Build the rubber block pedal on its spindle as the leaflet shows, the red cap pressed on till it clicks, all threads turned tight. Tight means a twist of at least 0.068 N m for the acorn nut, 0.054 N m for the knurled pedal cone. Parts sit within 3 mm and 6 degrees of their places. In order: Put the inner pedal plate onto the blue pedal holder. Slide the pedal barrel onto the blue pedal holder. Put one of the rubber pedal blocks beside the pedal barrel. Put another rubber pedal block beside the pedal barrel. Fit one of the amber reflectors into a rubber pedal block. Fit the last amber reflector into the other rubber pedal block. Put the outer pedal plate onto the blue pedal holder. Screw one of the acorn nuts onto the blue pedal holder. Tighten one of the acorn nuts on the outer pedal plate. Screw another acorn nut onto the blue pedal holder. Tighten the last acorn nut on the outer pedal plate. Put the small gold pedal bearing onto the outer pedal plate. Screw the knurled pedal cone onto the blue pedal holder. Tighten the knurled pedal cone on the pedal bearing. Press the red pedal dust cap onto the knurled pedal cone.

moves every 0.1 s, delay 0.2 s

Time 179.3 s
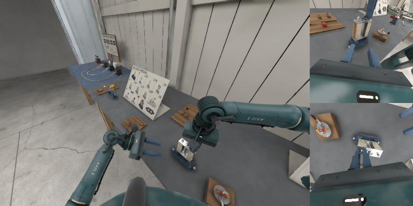C537 R542608303500600500409500541009e615554289 L506619308594535496496500400040e435620241

R500500500500521500500
R500500500500519500500
R500500500500518500500
R500500500500520500500
R500500500500532500500
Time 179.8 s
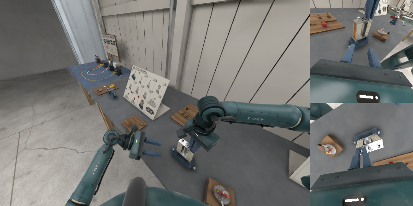C537 R542608303500600500445500583009e615554289 L506619308594535496496500400040e435620241

R500500500500546500500
R500500500500554500500
R500500500500555500500e500499500
R500500500500543500500
R500500500500529500500
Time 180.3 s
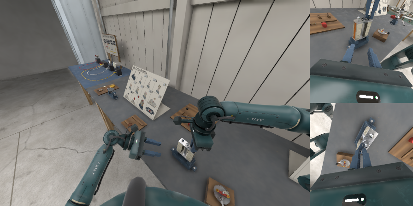C537 R542608303500600499519501598009e615555289 L506619308594535496496500400040e435620241

R500500500500521500500
R500500500501519500500
R500500500501518500500
R500500500500520500500
R500500501500532500500
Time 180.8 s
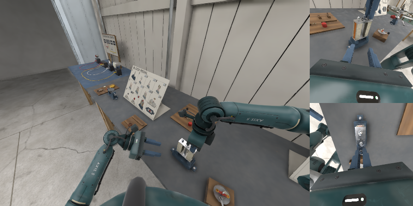C537 R542608303500600500564500577009e615555289 L506620308594535496496500400040e435620241

R500500500500546500500
R500500500500554500500e500500500
R500500500500555500500
R500500500500543500500
R500500500500528500500
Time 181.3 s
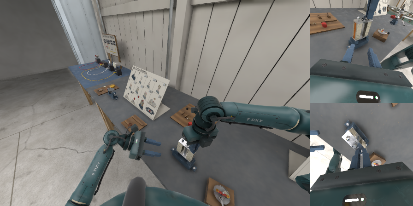C537 R542608303500600499599500514009e615556288 L506619308594535496496500400040e435620241

R500500500500520500500
R500500500500519500500
R500500500500519500500
R500500500500520500500
R500500500500532500500
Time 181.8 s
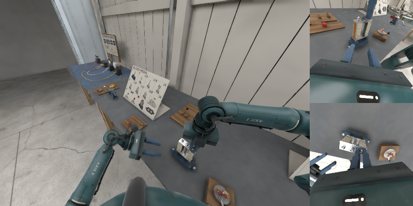C537 R542608303500600499594500465009e615557288 L506619308594535496496500400040e435620241

R500500500500547500500e500499500
R500500500500554500500
R500500500500554500500
R500500500500543500500
R500500500500528500510
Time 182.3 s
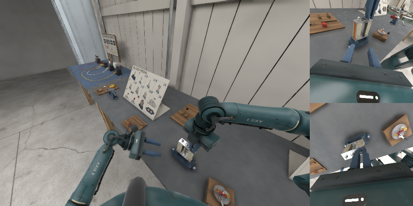C537 R542608303500600499555500416009e615557288 L506619308594535496496500400040e435620241

R500500500500514500506
R500500500500505500500
hold
R500500500500498500500
R500500500500483500500
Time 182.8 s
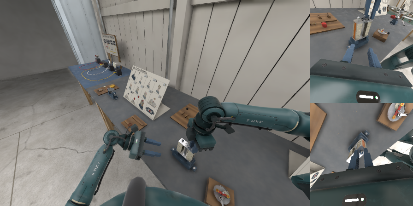C537 R542608303500600500511500401015e615558288 L506619308594535496496500400040e435620241

R500500500500465500500
R500500500500453500500e500495501
R500500500500447500500
R500500500500444500500
R500500500500443500500
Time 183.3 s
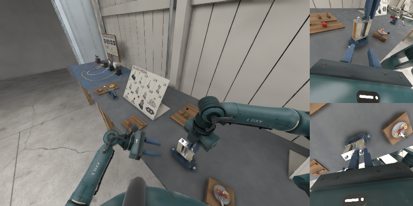C537 R542608303499600499551500414015e615557288 L506619308594535496496500400040e435620241

R500500500501442500500
R500500500501442500500
R500499500500443500500e500495501
R500499500500444500500
R500499500500443500500
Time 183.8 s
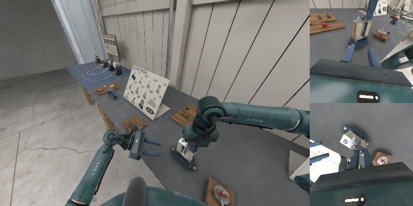C537 R542608303500600500599500511015e615557288 L506619308594535496496500400040e435620241

R500500500500443500500
R500500500500443500500
R500500500500443500500
R500500500500443500500e499495501
R500500500500443500500
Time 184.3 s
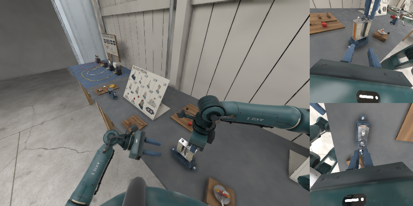C537 R542608303500600499541501591015e615555289 L506619308594535496496500400040e435620241

R500500500500443500500
R500500500500445500500
R500500500500457500500
R500500500500471500500
R500500500500479500500
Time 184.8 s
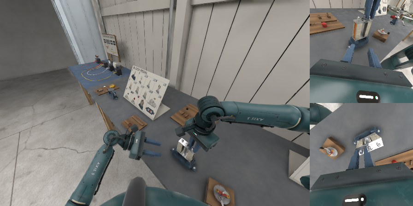C537 R542608303500600499445500583015e615554289 L506619308594535496496500400040e435620241

R500500500500482500500
R500500500500482500500
R500500500500480500500
R500499500500467500500e501496500
R500499500500453500500
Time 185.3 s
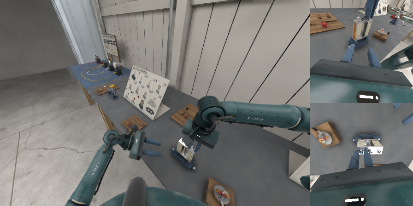C537 R542608303500600500419500559015e615554289 L506619308594535496496500400040e435620241

R500500500500445500500
R500500500500444500500
R500500500500448500500
R500500500500454500500
R500500500500471500500
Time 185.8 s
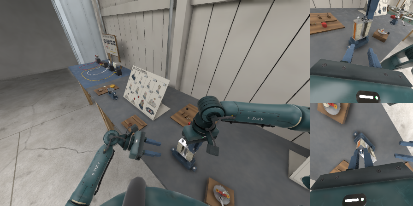C537 R542608303500600499402500482015e615554289 L506620308594535496496500400040e435620241

R500500500500488500500
hold
hold
R500500500500501500485
hold
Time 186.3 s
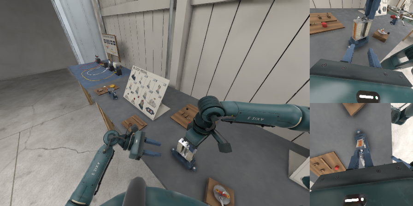C537 R542608303500600499420499440015e615554289 L506620308594535496496500400040e435620241

R500500500500500500500
hold
R500500500500501500500
R500500500500512500500e499496501
R500500500500526500500
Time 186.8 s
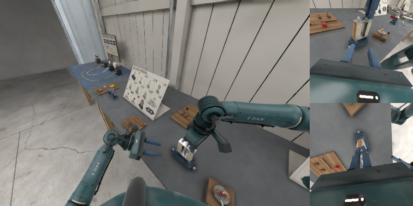C537 R542608303500600499420499441009e615554289 L506620308594535496496500400040e435620241

R500500500500540500500
R500500500500549500500
R500500500500554500500
R500500500500555500500
R500500500500556500500
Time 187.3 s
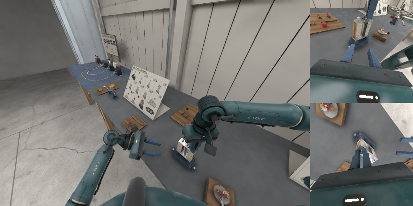C537 R542608303500600500400500500009e615553289 L506619308594535496496500400040e435620241

R500500500500556500500e501498500
R500500500500555500500
R500500500500555500500
R500500500500556500500
R500500500500554500500
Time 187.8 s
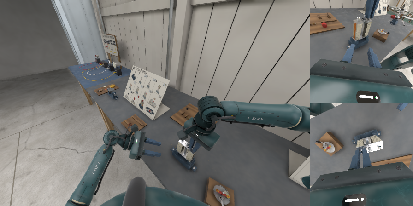C537 R542608303500600500439500579009e615554289 L506619308594535496496500400040e435620241

R500500500500541500500
R500500500500528501500
R500500500500520501500
R500500500500518500500
R500500500500518500500
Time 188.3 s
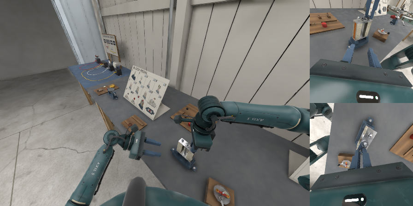C537 R542608303500600500516500599009e615555289 L506619308594535496496500400040e435620241

R500500500500520500500e499496501
R500500500500532500500
R500500500500546500500
R500500500500553500500
R500500500500553500500
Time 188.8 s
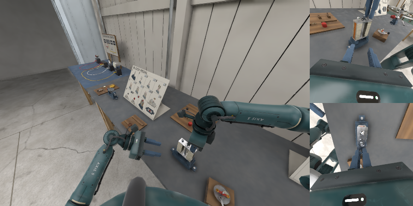C537 R542608303500600500554500584009e615555289 L506619308594535496496500400040e435620241

R500500500500542500500
R500500500500528500500
R500500500500520500500
R500500500500518500500
R500500500500518500500
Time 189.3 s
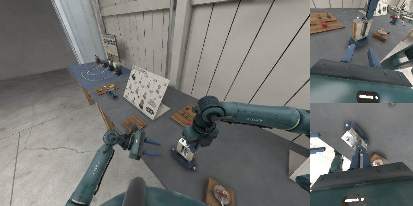C537 R542608303500600500599500516009e615556289 L506619308594535496496500400040e435620241

R500500500500520501500e501497499
R500500500500532501500
R500500500500545500500
R500500500500553500500
R500500500500555500500
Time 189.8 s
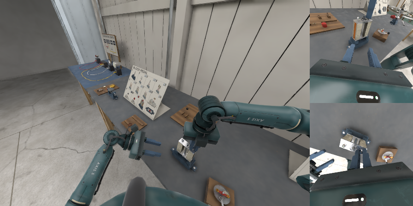C537 R542608303500600500598500478009e615556288 L506619308594535496496500400040e435620241

R500500500500555500500
R500500500500554500500e500500500
R500500500500543500500
R500500500500528500510
R500500500500514500506
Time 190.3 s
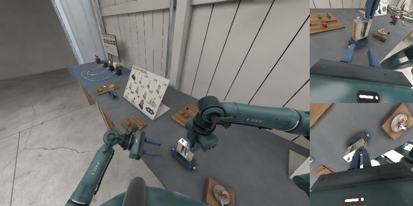C537 R542608303500600500536500407009e615558288 L506619308594535496496500400040e435620241

hold
hold
R500500500500497500500
R500500500500483500500
R500500500500466500500
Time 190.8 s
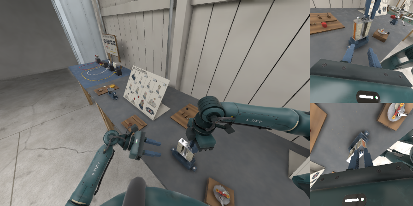C537 R542608303500600500511500401015e615558288 L506619308594535496496500400040e435620241

R500500500500453500500
R500500500500446500500
R500500500500443500500e499495501
R500500500500443500500
R500500500500444500500
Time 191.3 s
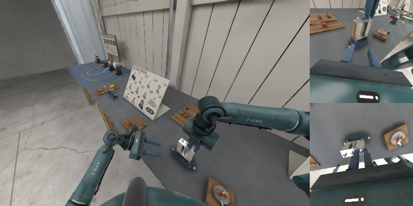C537 R542608303500600500575500434015e615558288 L506619308594535496496500400040e435620241

R500500500500443500500
R500500500500443500500
R500500500500443500500
R500500500500443500500e499497501
R500500500500443500500
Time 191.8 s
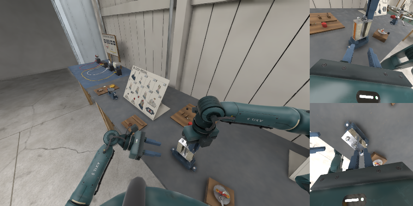C537 R542608303500600499595500531015e615556288 L506619308594535496496500400040e435620241

R500500500500443500500
R500500500500443500500
R500500500500443500500e502495500
R500500500500443500500
R500500500500444500500
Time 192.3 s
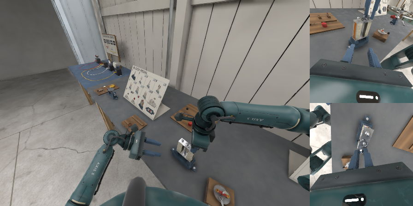C537 R542608303500600499521501598015e615555289 L506619308594535496496500400040e435620241

R500500500500445500500
R500500500500457500500
R500500500500471500500
R500500500500479500500
R500500500500481500500
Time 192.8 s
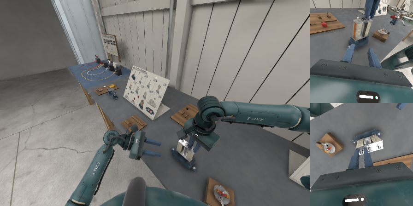C537 R542608303500600500440500580015e615554289 L506619308594535496496500400040e435620241

R500500500500482500500
R500500500500480500500
R500500500500468500500
R500500500500453500500e501496500
R500500500500445500500
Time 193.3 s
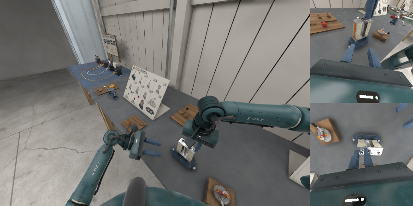C537 R542608303500600500412500548015e615554289 L506619308594535496496500400040e435620241

R500500500500444500500
R500500500500448500500
R500500500500453500500
R500500500500470500500
hold
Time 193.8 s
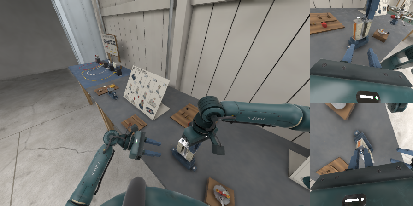C537 R542608303499600500410499456015e615553289 L506619308594535496496500400040e435620241

hold
hold
R500500500500500500485
hold
hold
hold
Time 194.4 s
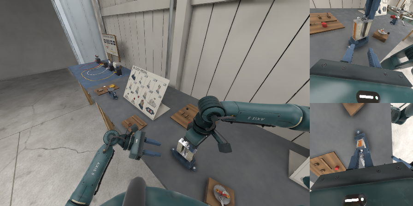C537 R542608303500600499419499441012e615553289 L506619308594535496496500400040e435620241

R500500500500506500500
R500500500500519500500
R500500500500533500500e501498500
R500500500500545500500
R500500500500552500500
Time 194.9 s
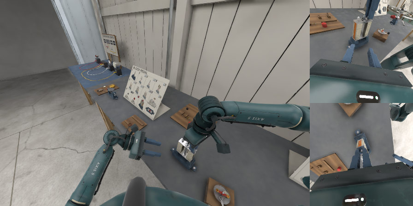C537 R542608303499600500413499451009e615553289 L506619308594535496496500400040e435620241

R500500500500555500500
R500500500500555500500
R500500500500555500500e501498500
R500500500500555500500
R500500500499556500500
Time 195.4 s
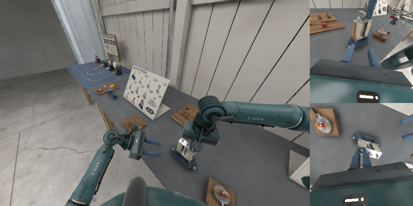C537 R542608303500600500405500530009e615554289 L506619308594535496496500400040e435620241

R500500500500556500500
R500500500500556500500
R500500500500556500500
R500500500500555500500
R500500500500548500500e501498500
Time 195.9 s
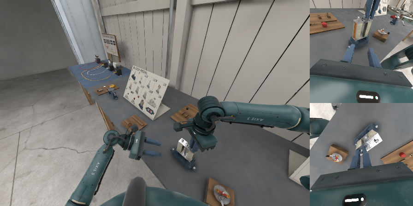C537 R542608303500600500475500597009e615555289 L506619308594535496496500400040e435620241

R500500500500534500500
R500500500500523500500
R500500500500519500500
R500500500500519500500
R500500500500518500500
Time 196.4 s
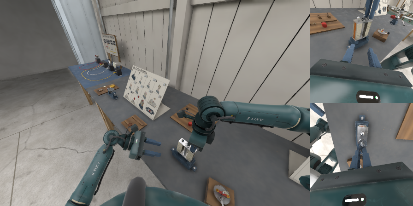C537 R542608303500600499556500583009e615555289 L506619308594535496496500400040e435620241

R500500500500525500500
R500500500500539500500
R500500500500550500500
R500500500500554500500
R500500500500556500500e502501499
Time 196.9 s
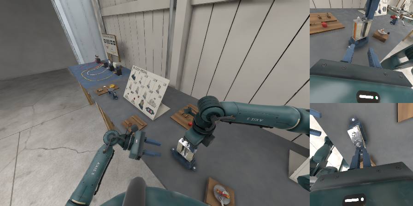C537 R542608303500600499588500548009e615556289 L506619308594535496496500400040e435620241

R500500500500555500500
R500500500500555500500
R500501500500555500500
R500501500500556500500e500500500
R500501500500556500500
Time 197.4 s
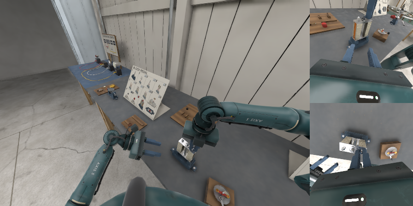C537 R542608303500600499588500452009e615557288 L506619308594535496496500400040e435620241

R500501500500549500500
R500500500500535500500
R500500500500520500510
R500500500500508500506
R500500500500502500500
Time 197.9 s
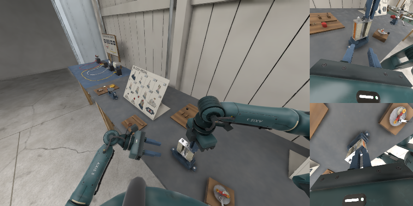C537 R542608303500600499518499402009e615558288 L506619308594535496496500400040e435620241

hold
R500501500500492500500
R500501500500474500500
R500500500500458500500
R500500500500449500500e500494501
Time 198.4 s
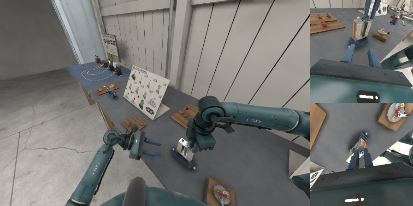C537 R542608303500600499515499401015e615558288 L506619308594535496496500400040e435620241

R500500500500445500500
R500499500500443500500
R500500500500443500500
R500500500500443500500
R500500500500443500500
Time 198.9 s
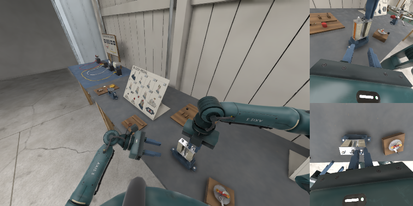C537 R542608303500600499581500442015e615556289 L506619308594535496496500400040e435620241

R500500500500443500500
R500500500500443501500e501497499
R500500500500443501500
R500500500501444500500
R500500500500443500500
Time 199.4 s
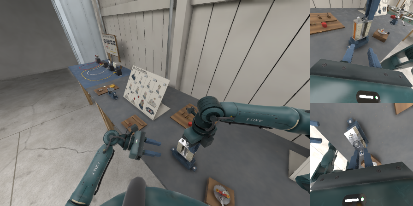C537 R542608303500600499586500550015e615556289 L506619308594535496496500400040e435620241

R500500500500443500500e499495501
R500500500500443500500
R500500500500443500500
R500500500500443500500
R500500500500443500500
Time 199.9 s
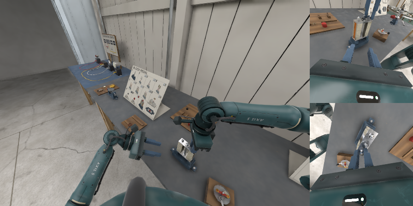C537 R542608303500600500511500599015e615554289 L506619308594535496496500400040e435620241

R500500500500443500500
R500500500500451500500
R500500500500465500500
R500500500500476500500e499496501
R500500500500481500500
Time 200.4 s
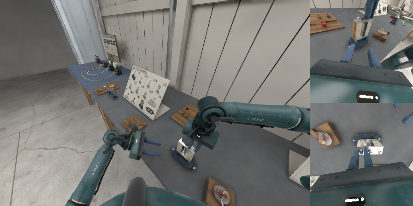C537 R542608303500600500416500555015e615554289 L506619308594535496496500400040e435620241

R500499500500481500500
R500500500500481500500
R500500500500475500500
R500500500500461500500
R500500500500451500500
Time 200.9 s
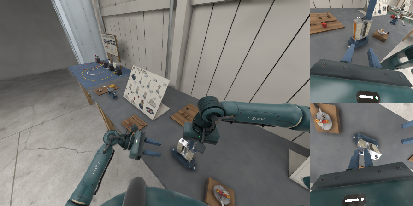C537 R542608303500600500402500518015e615553289 L506619308594535496496500400040e435620241

R500500500500450500500
R500500500500461500500
R500500500500480500500
R500500500500494500500
hold
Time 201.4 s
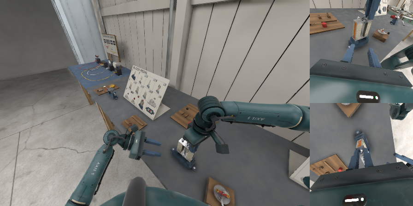C537 R542608303500600499416499445015e615553289 L506619308594535496496500400040e435620241

hold
R500500500500500500485
hold
hold
hold
